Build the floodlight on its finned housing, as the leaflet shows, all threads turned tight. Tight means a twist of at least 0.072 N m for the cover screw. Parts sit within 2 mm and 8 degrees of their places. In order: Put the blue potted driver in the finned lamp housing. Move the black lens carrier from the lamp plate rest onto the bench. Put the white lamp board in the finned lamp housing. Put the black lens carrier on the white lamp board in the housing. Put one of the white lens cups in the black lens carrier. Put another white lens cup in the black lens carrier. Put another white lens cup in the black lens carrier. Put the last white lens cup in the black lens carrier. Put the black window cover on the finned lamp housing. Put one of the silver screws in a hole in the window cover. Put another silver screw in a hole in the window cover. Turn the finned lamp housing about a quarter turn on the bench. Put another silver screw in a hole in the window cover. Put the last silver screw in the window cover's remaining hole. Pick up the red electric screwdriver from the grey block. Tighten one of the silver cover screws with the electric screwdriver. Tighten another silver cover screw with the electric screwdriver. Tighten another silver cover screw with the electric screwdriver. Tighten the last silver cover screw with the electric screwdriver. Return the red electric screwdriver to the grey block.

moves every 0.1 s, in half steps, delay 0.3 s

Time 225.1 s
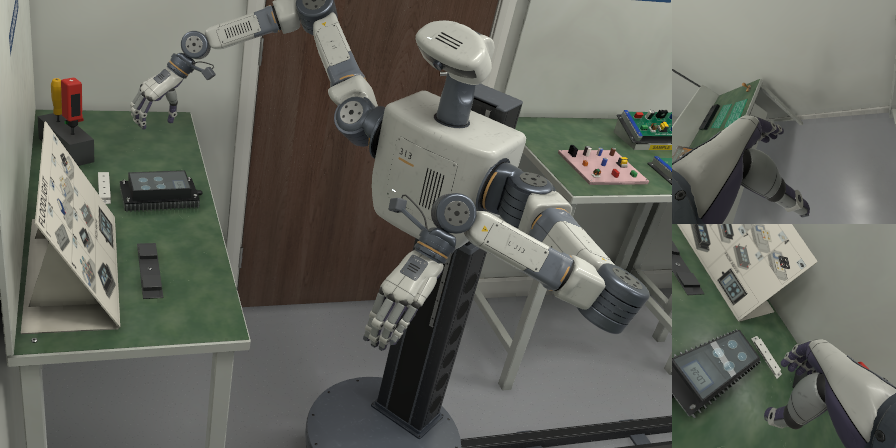C532 R416741729498600504418500442065t515507625i521587625m504587625r488588622l472589609e512662751 L556724525500600500564500577096t515512623i521394624m504394625r487393622l472396602e650700528

R444478551458556490500e475572515
R444478549457556493500e481562509
R444480549457554498500e480556504
R444482549457554502500e484544501
R445482548456556509500e493542506
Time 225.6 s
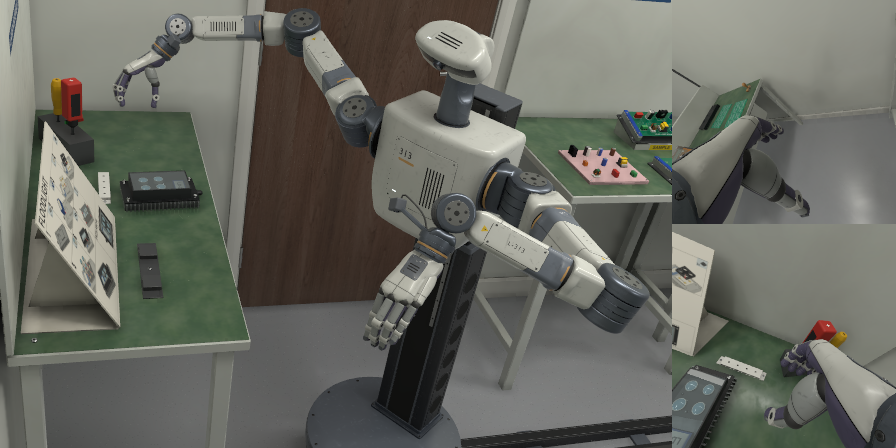C532 R402735740504594466401500487065t515507625i521587625m504587625r488588622l472589609e505679755 L556724525500600500564500577096t515512623i521394624m504394625r487393622l472396602e650700528

R446484546456556510500e500538504
R447486544458554516500e499538506
R444490540460554519500e498530504
R441494537463556523500e501530503
R443498529465554524500e496528500
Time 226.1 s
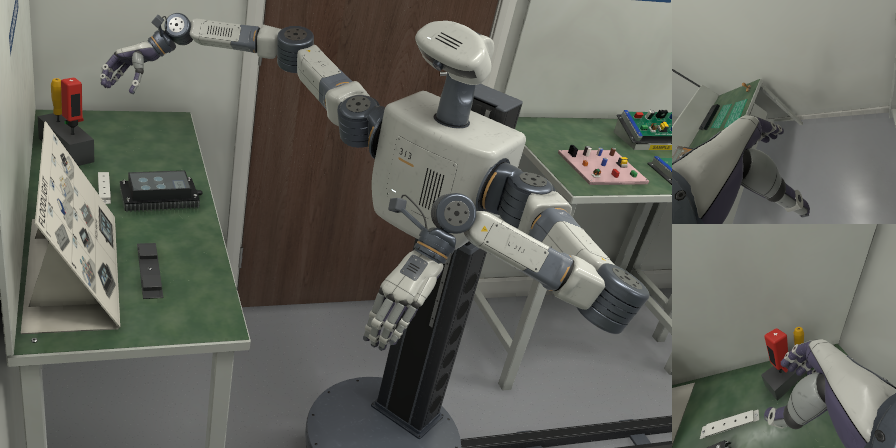C532 R385729752473571435408500538065t515507625i521587625m504587625r488588622l472589609e501693756 L556724525500600500564500577096t515512623i521394624m504394625r487393622l472396602e650700528

R451504515472544522500e493518497
R463510503480532519500e492504494
R480508500491518511500
hold
hold
